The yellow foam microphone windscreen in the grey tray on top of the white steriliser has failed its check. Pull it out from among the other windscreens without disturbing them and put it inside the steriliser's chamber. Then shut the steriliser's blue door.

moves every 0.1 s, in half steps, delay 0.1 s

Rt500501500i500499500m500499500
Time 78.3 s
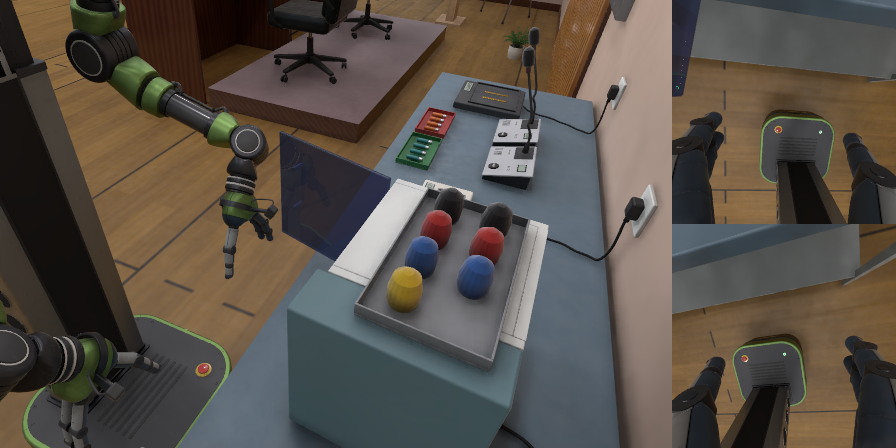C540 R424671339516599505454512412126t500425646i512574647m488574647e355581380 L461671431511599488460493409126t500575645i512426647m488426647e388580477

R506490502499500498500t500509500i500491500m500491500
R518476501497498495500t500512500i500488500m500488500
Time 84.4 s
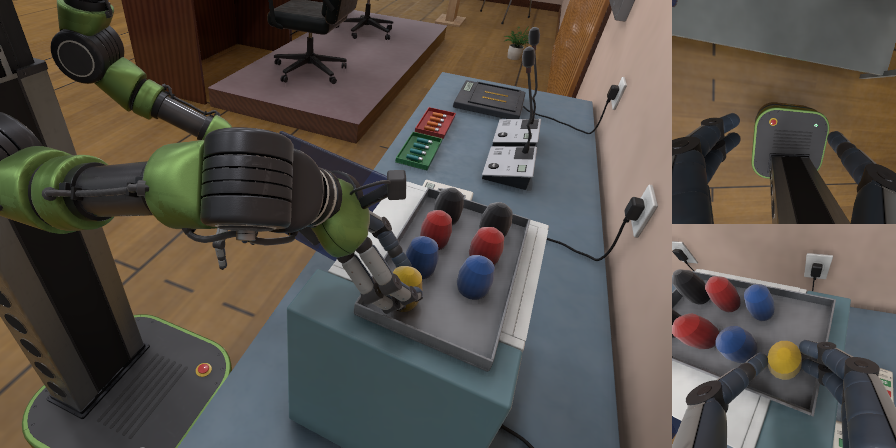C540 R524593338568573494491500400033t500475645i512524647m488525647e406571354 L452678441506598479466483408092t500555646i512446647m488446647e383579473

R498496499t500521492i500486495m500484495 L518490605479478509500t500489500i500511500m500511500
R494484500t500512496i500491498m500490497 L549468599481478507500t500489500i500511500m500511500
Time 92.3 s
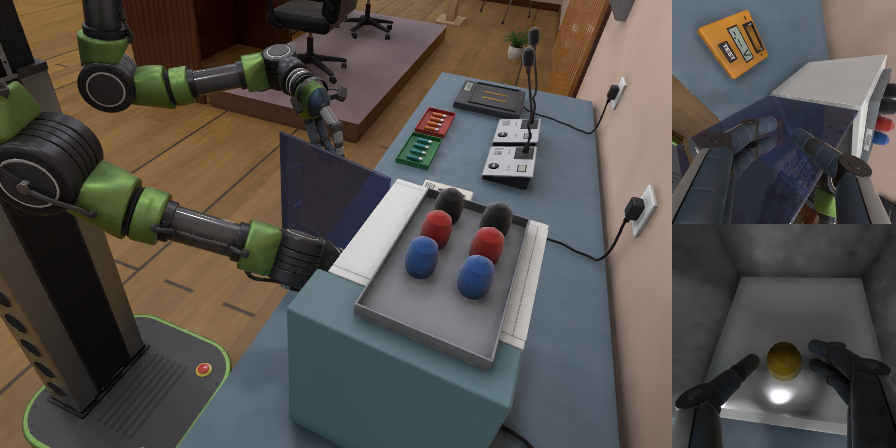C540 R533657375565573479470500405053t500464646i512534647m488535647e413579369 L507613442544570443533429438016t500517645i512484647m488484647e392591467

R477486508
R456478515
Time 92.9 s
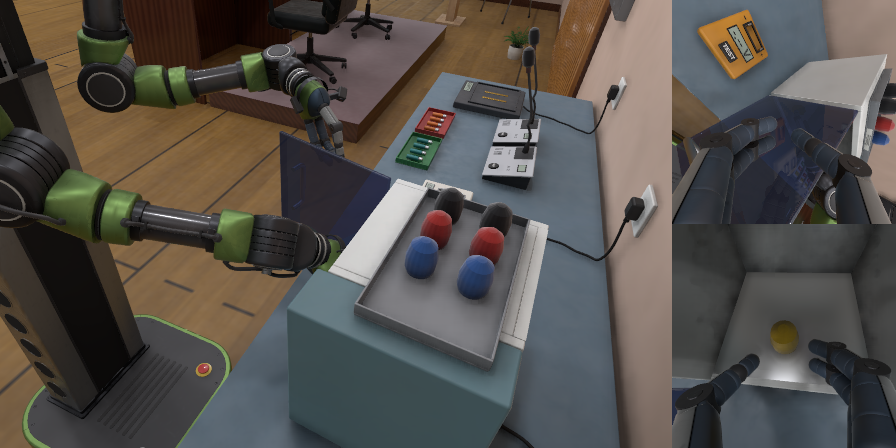C540 R522652379565573479470500405053t500464646i512535647m488535647e400585370 L507613442544570443533429438016t500517645i512484647m488484647e392591467

R383470525499502496500
R381472510
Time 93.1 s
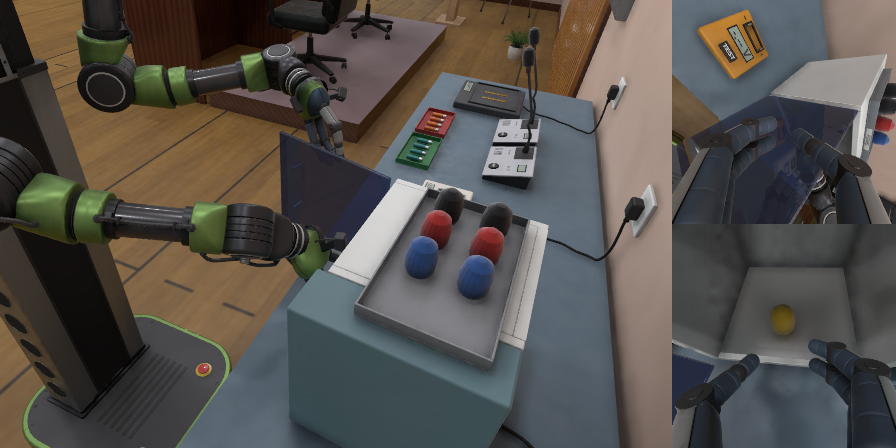C540 R513649381566572479470500405053t500464646i512535647m488535647e389589371 L506613442544570443533429438016t500517645i512484647m488484647e392591467

R380476489499502496500
R386478462
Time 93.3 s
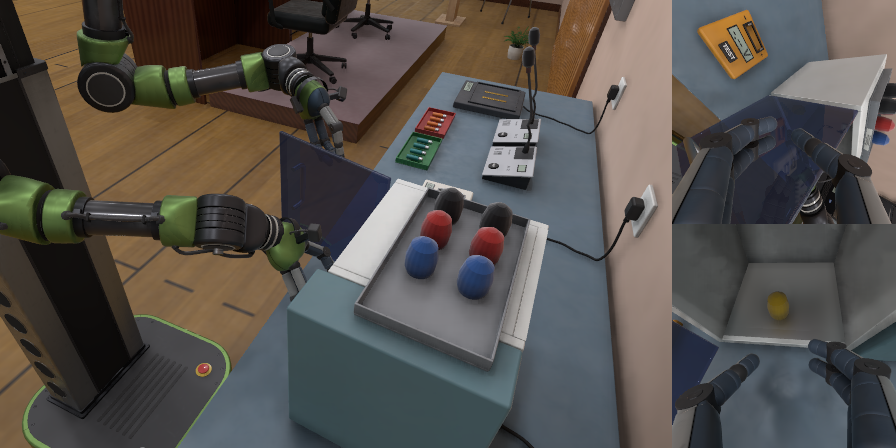C540 R503647382566572478469500405053t500464646i512535647m488535647e378591370 L507613442544570443533429438016t500517645i512484647m488484647e392591467

R397482438499502496500
R407486418
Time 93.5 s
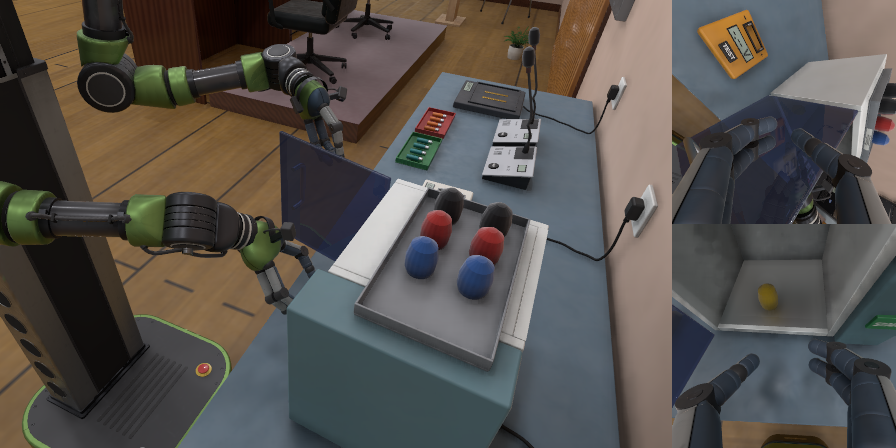C540 R493645379567571478469500405053t500464646i512535647m488535647e367592369 L506613442544570443533429438016t500517645i512484647m488484647e392591467

R413488409499502498500
R416488406497502497500
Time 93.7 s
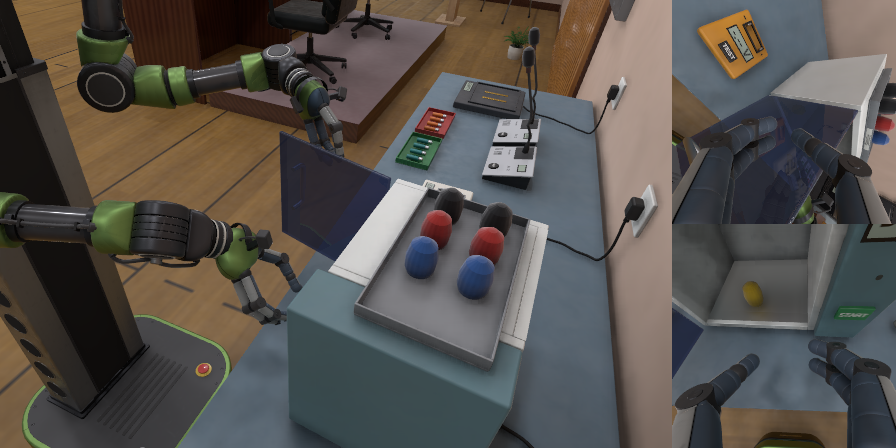C540 R485644371568570478468501405053t500464646i512535647m488535647e358592369 L506613442544570443533429438016t500517645i512484647m488484647e392591467

R418488406
R423488414499502498500
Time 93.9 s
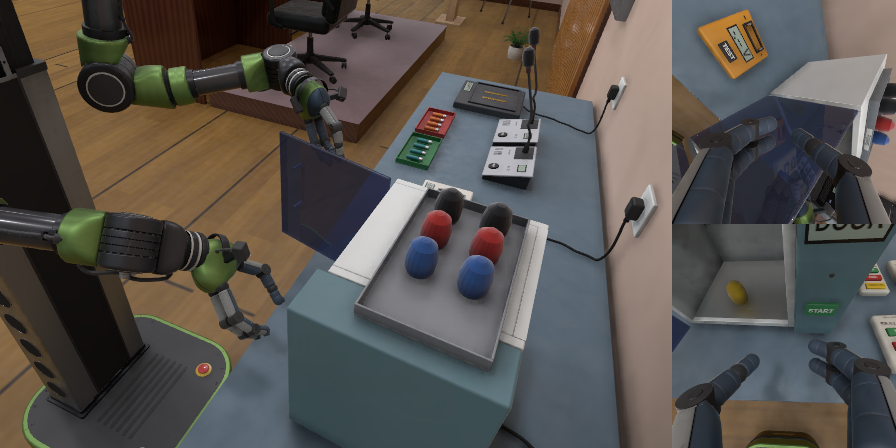C540 R478643363568570477468500405053t500464646i512535647m488535647e352592370 L507613442544570443533429438016t500517645i512484647m488484647e392591467

R431490422499502498500
R445492439499502498500
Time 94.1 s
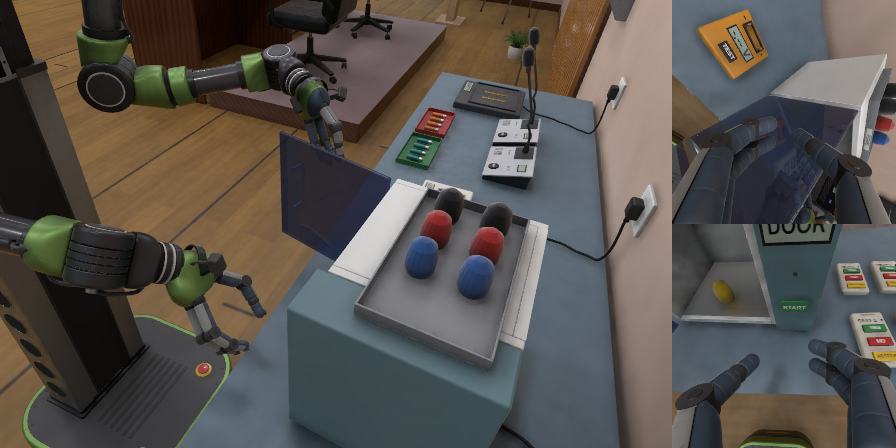C540 R472642356568569477468500405053t500464646i512535647m488535647e346591373 L507613442544570443533429438016t500517645i512484647m488484647e392591467

R459494453
R475496472
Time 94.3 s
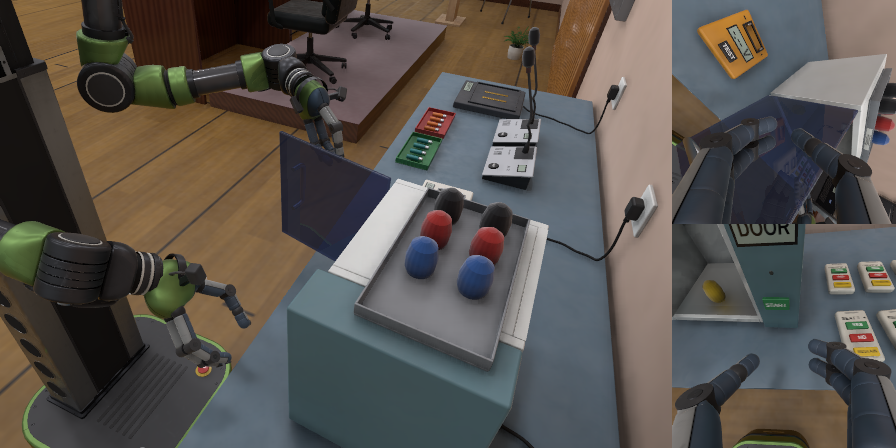C540 R467641350569568477468500405053t500464646i512535647m488535647e344590377 L506613442544570443533429438016t500517645i512484647m488484647e392591467

R487498486
hold
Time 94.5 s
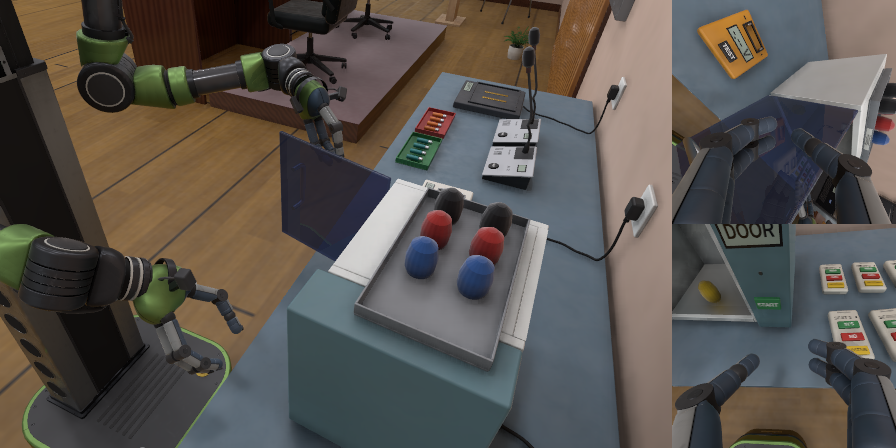C540 R465641348569568476467500405053t500464646i512535647m488535647e343589378 L506613442544570443533429438016t500517645i512484647m488484647e392591467

hold
hold
L489498488
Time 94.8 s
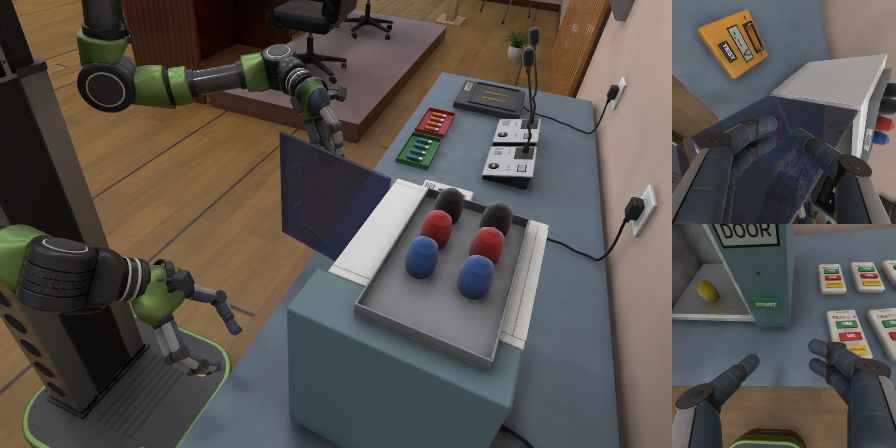C540 R465641348569568476467500406053t500464646i512535647m488535647e343589379 L507613442544570443533429438016t500517645i512484647m488484647e392591467

L478498475
L469498462500504500500
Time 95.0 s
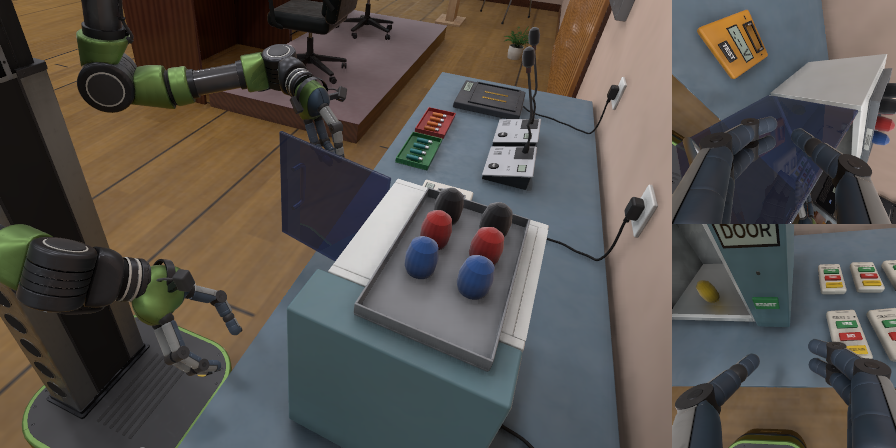C540 R465641348569568476467500406053t500464646i512535647m488535647e343589379 L506613442544570443533429438016t500517645i512484647m488484647e392591467

L463498454501508498500
L458498444501518496500
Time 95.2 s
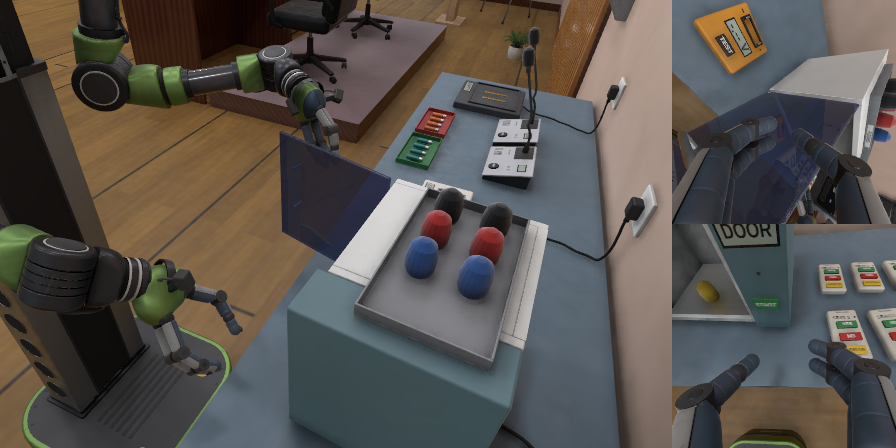C540 R465641348569568476467500406053t500464646i512535647m488535647e343589379 L504613439544570443533429438016t500517645i512484647m488484647e389590467

L454500435504528495500
L455500425504536493500
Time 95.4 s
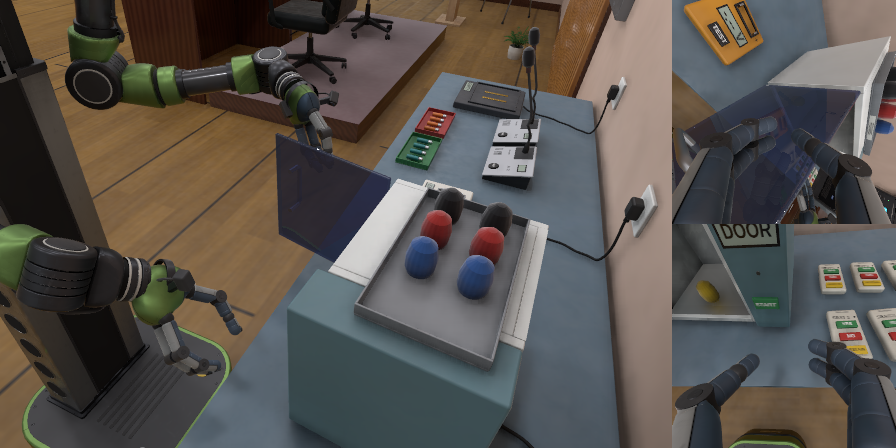C540 R465641348569568476467500406053t500464646i512535647m488535647e343589378 L501613434542570442530429436016t500517645i512484647m488484647e386590468

L459500416505536491500
R498500499 L469498410503528490500
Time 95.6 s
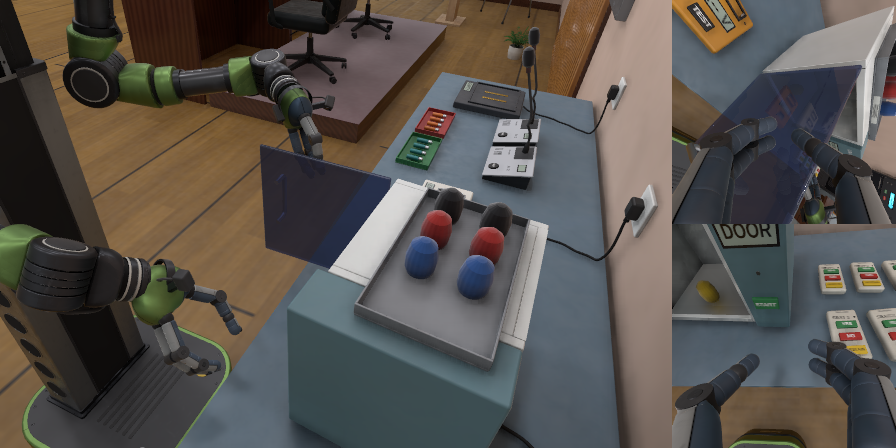C540 R465641348569568476467500406053t500464646i512535647m488535647e343589378 L497613428537570439522430432016t500517645i512484647m488484647e386590469

L479498407502516492500
L488498409502508492500
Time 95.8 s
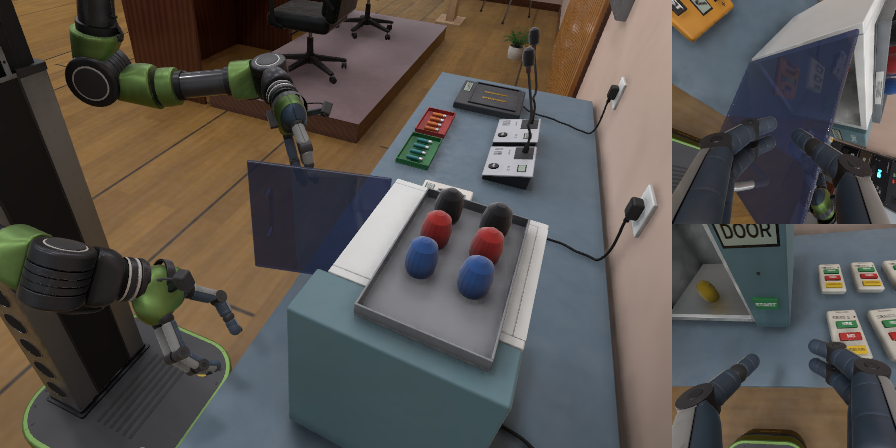C540 R465641348569568476467500406053t500464646i512535647m488535647e343589378 L494613420533570437513430430016t500517645i512484647m488484647e387590471

L496498412502502492500
L506498419502496492500
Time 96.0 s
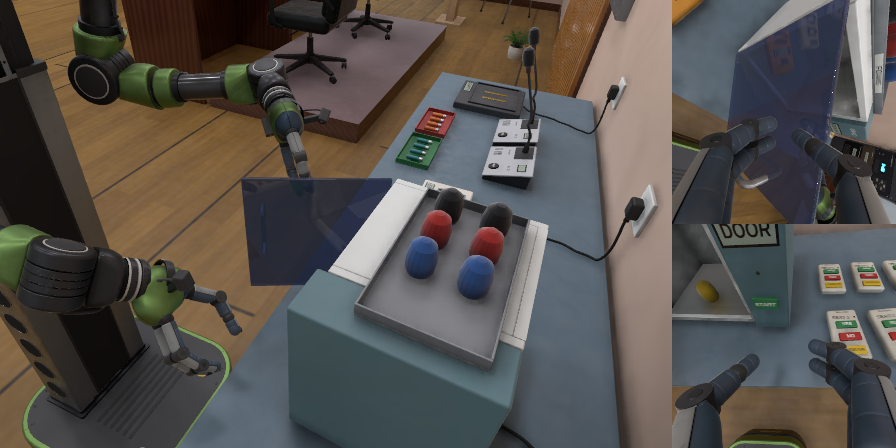C540 R465641347569568476467500406053t500464646i512535647m488535647e343589379 L493613412533570436510430429016t500517645i512484647m488484647e387590474

L514498423502494494500
L517498432502492494500
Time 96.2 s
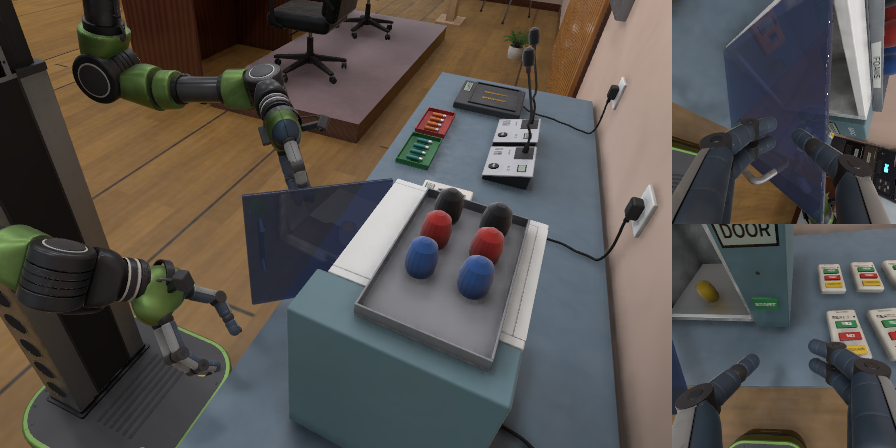C540 R465641347569568476467500406053t500464646i512535647m488535647e343589379 L493613405535570437508431428016t500517645i512484647m488484647e389590476

L519498439502492494500
L522498446502492494500
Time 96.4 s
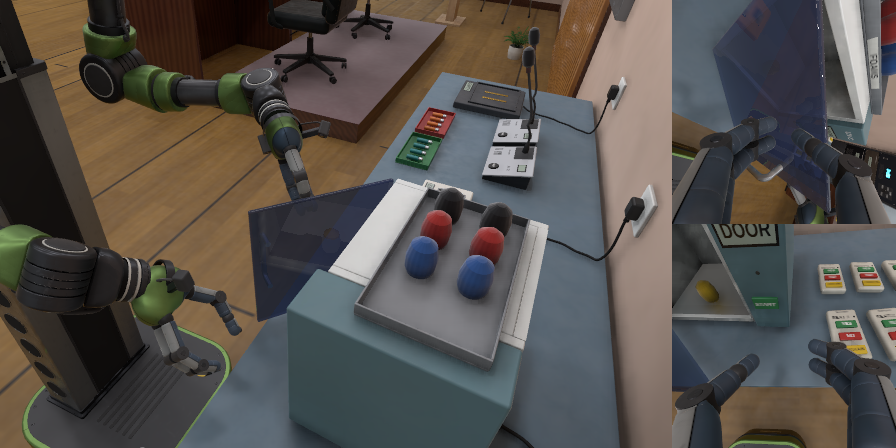C540 R465641347569568476467500406053t500464646i512535647m488535647e343589379 L495613398537570438509431428016t500517645i512484647m488484647e392591477

L524498453501494496500
L525498457501494496500
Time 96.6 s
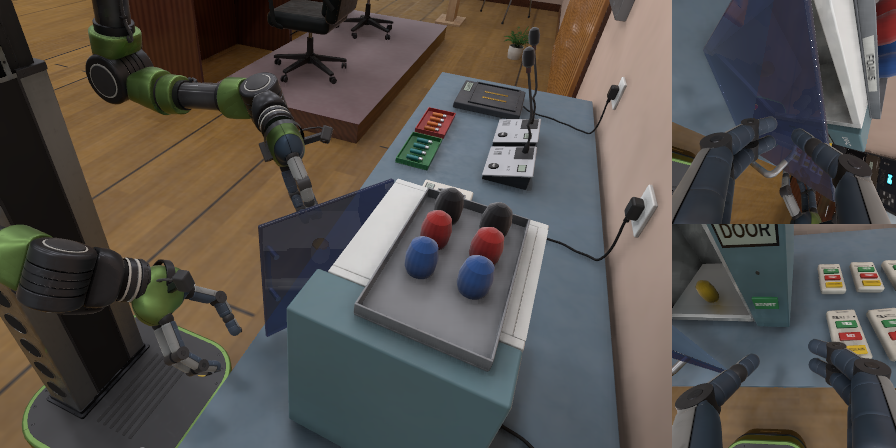C540 R465641347569568476467500406053t500464646i512535647m488535647e343589379 L497613394540569440510432428016t500517645i512484647m488484647e395591477

L525498461503494497500
L524498465501494496500
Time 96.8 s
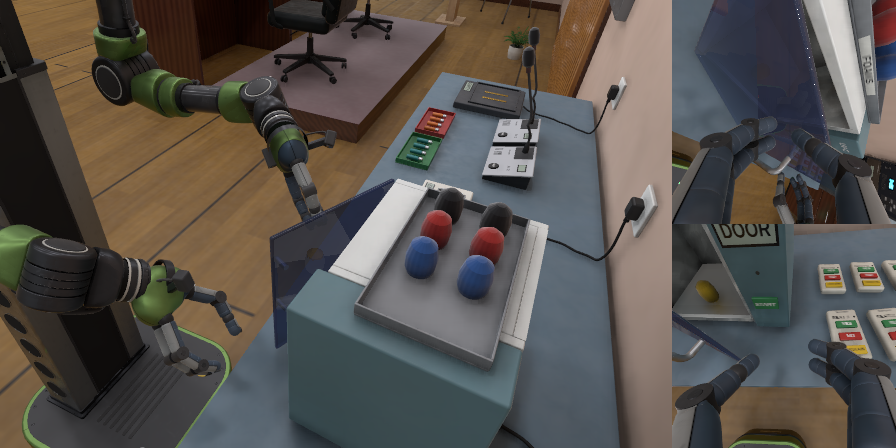C540 R465641347569568476467500406053t500464646i512535647m488535647e343589379 L499613390541569441510432427016t500517645i512484647m488484647e398592476

L523498471501494496500
L521498477501494496500
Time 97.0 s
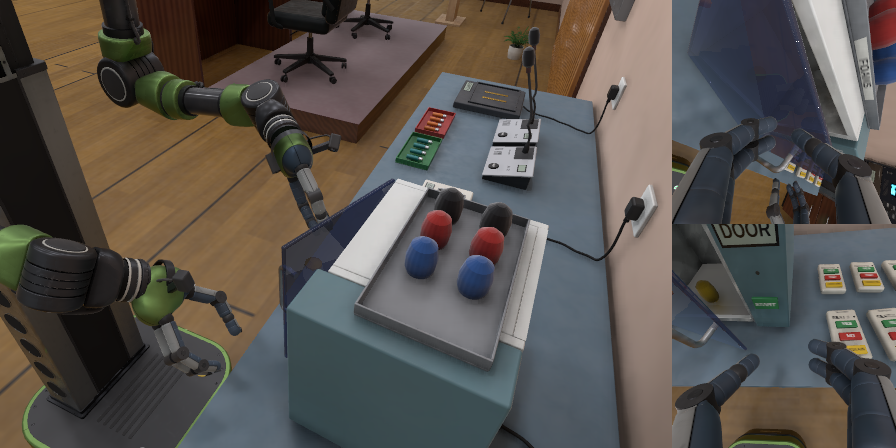C540 R465641347569568476467500406053t500464646i512535647m488535647e343589379 L501613386543569442511433427016t500517645i512484647m488484647e401592475

L518498480
L518498482501496498500
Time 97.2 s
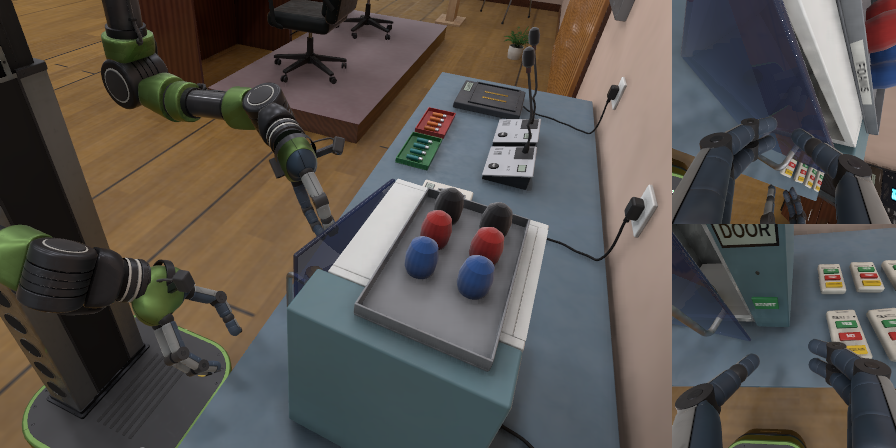C540 R465641347569568476467500406053t500464646i512535647m488535647e343589379 L503613384545569443511433427016t500517645i512484647m488484647e403592474

L515498483501496498500
L516500486502496499500
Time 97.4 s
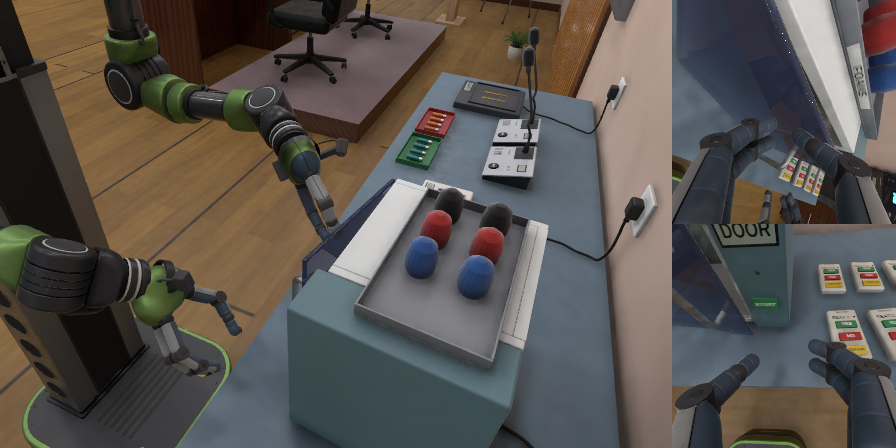C540 R465641347569568476467500406053t500464646i512535647m488535647e343589379 L505612382546569444512433427016t500517645i512484647m488484647e405592473

L516498488502496499500
hold
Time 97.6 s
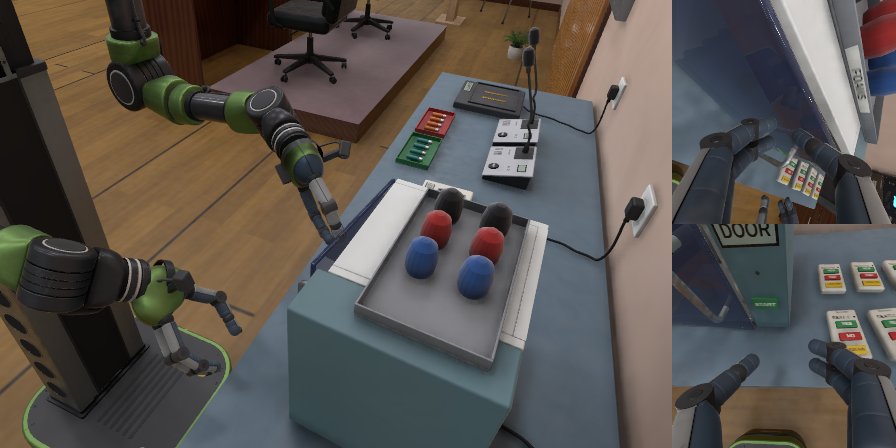C540 R465641347569568476467500406053t500464646i512535647m488535647e343589379 L507613381547569445512433427016t500517645i512484647m488484647e406592472

hold
hold
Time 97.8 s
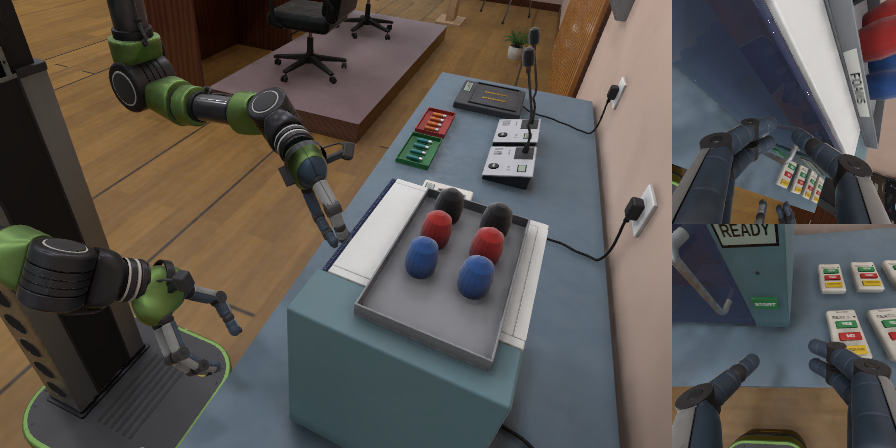C540 R465641347569568476467500406053t500464646i512535647m488535647e343589379 L508613380547570446513434426016t500517645i512484647m488484647e408592471

hold
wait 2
L499498502
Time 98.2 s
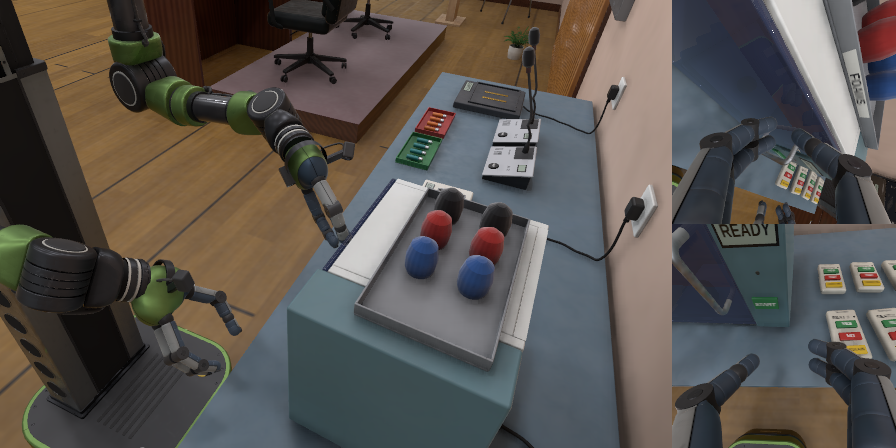C540 R465641347569568476467500406053t500464646i512535647m488535647e343589379 L508613380547570446513434426016t500517645i512484647m488484647e408592471

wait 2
L487494517t500509500i500492500m500492500
L472490534t500510500i500490500m500490500
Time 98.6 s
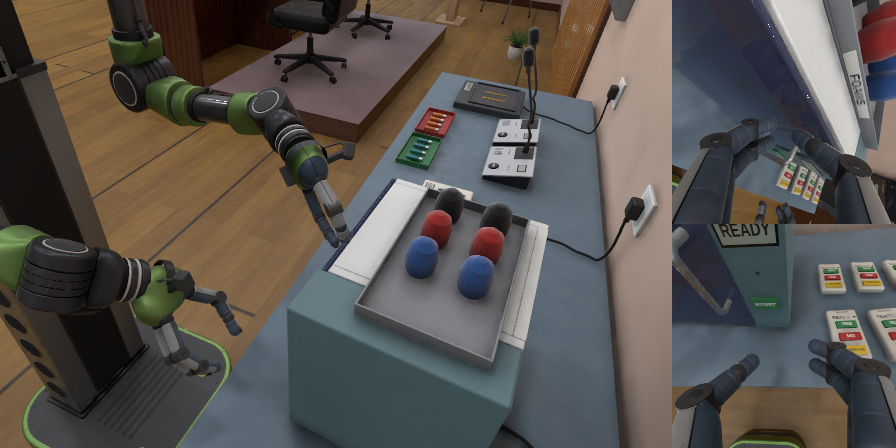C540 R465641347569568476467500406053t500464646i512535647m488535647e343589379 L508613380547569446513434426016t500517645i512484647m488484647e408592471

L455486556
L443482571
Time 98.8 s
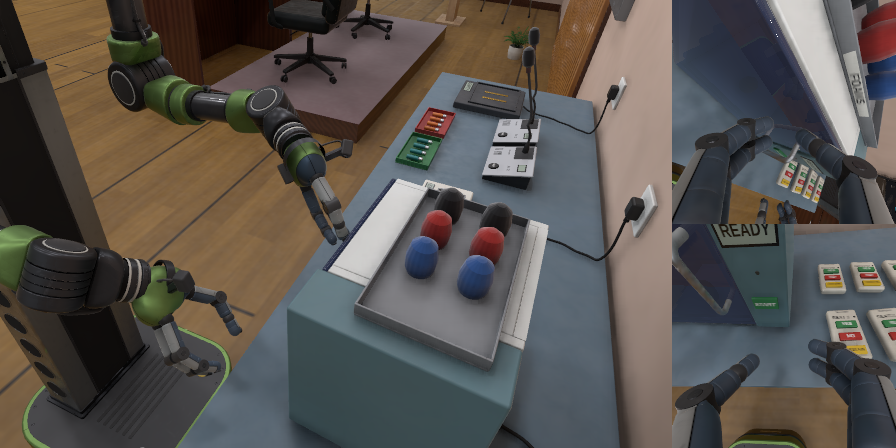C540 R465641347569568476467500406053t500464646i512535647m488535647e343589379 L507612382547569446513434426028t500523645i512478647m488478647e405592472

L436480580
L438480578
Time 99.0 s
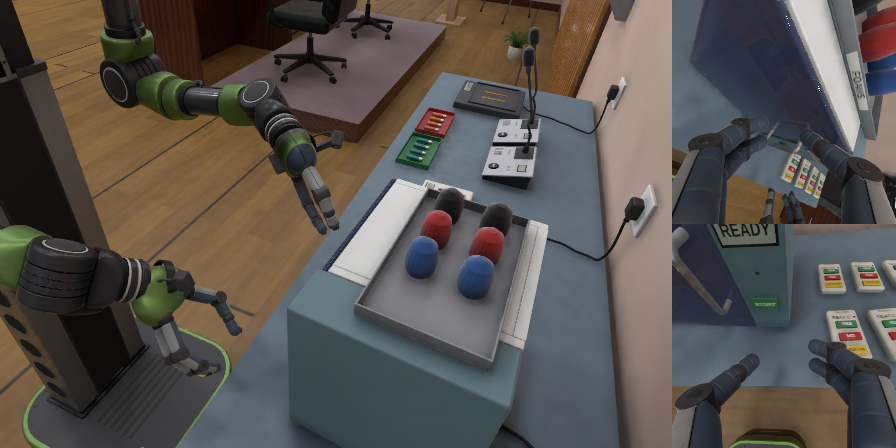C540 R465641347569568476467500406053t500464646i512535647m488535647e343589379 L502611388547569446513434426034t500526645i512475647m488475647e400592475

L449484564
L462488547
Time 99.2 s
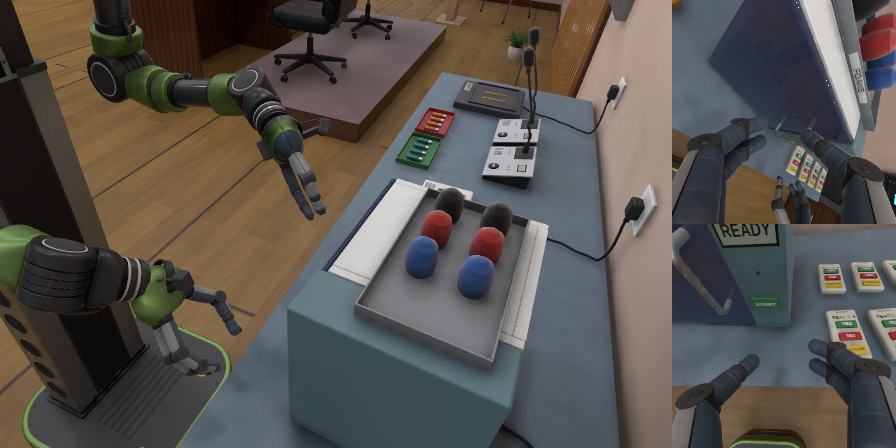C540 R465641348569568476467500406053t500464646i512535647m488535647e343589379 L497609395548569446513433426035t500527645i512474647m488474647e392591479

L478494527
hold
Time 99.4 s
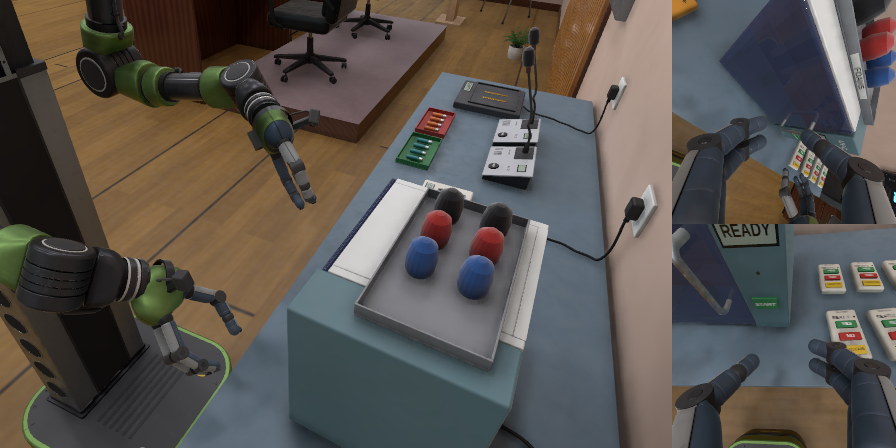C540 R465641348569568476467500406053t500464646i512535647m488535647e343589379 L493608400548569446513433427035t500527645i512474647m488474647e387590481

hold
hold
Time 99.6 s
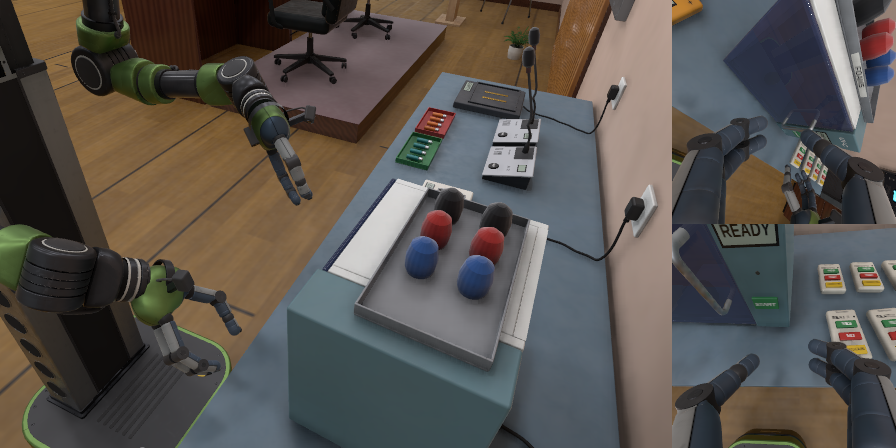C540 R465641347569568476467500406053t500464646i512535647m488535647e343589379 L492607401547569446513434426035t500527645i512474647m488474647e386589481

hold
hold
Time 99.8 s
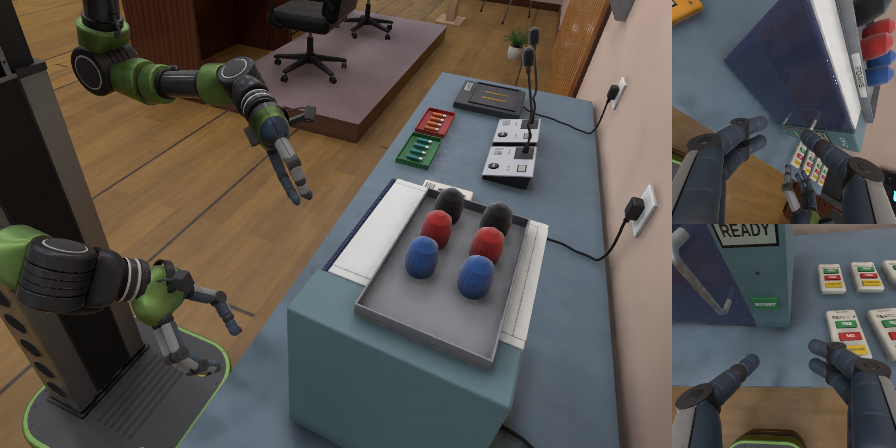C540 R465641347569568476467500406053t500464646i512535647m488535647e343589379 L492608401547569446513434426035t500527645i512474647m488474647e386589481

hold
hold
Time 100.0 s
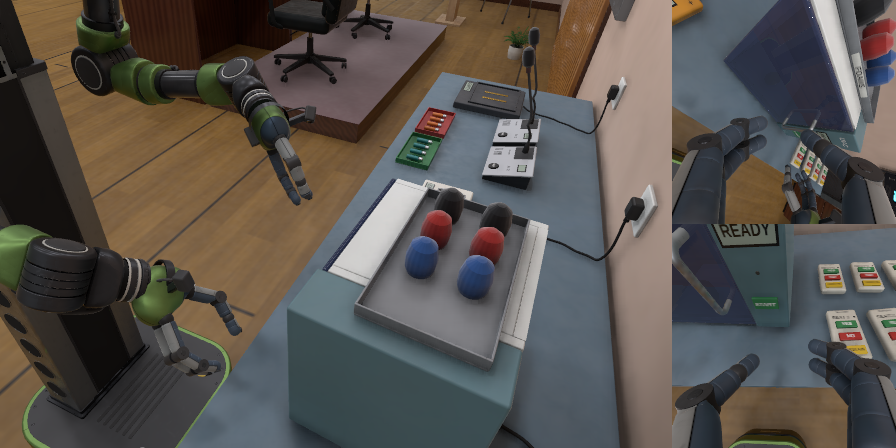C540 R465641347569568476467500406053t500464646i512535647m488535647e343589379 L492608401547569446513434426035t500527645i512474647m488474647e386589481

hold
hold
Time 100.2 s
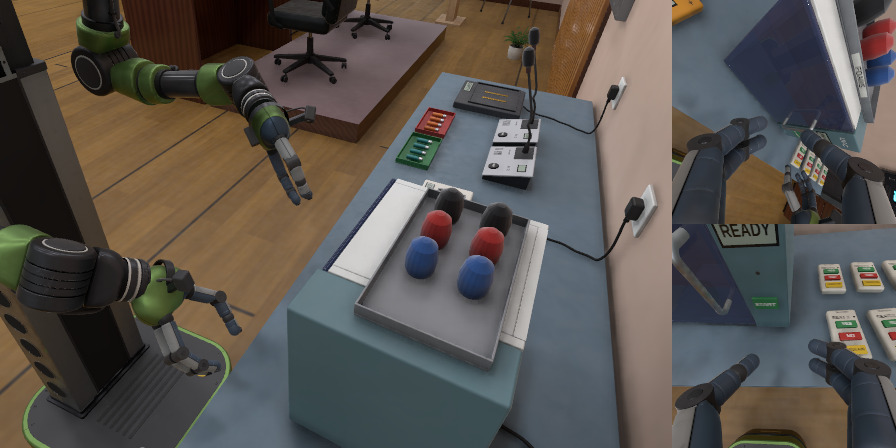C540 R465641347569568476467500406053t500464646i512535647m488535647e343589379 L492608401547569446513434426035t500527645i512474647m488474647e386589481

hold
hold
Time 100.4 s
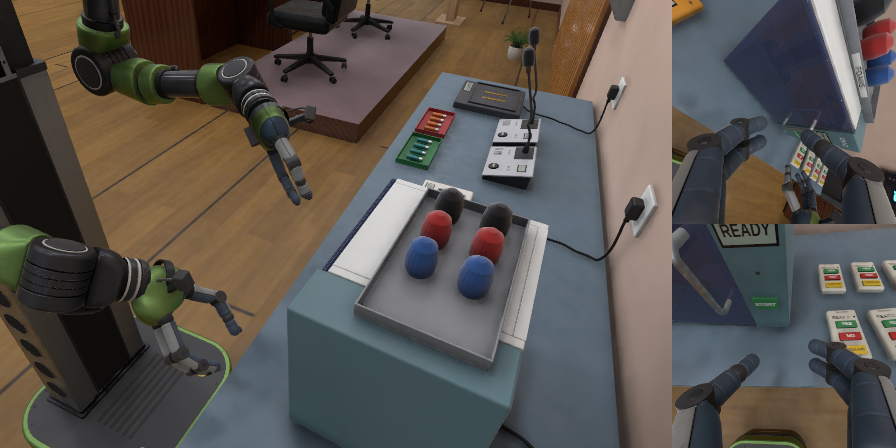C540 R465641347569568476467500406053t500464646i512535647m488535647e343589379 L492608401547569446513434426035t500527645i512474647m488474647e386589481

done
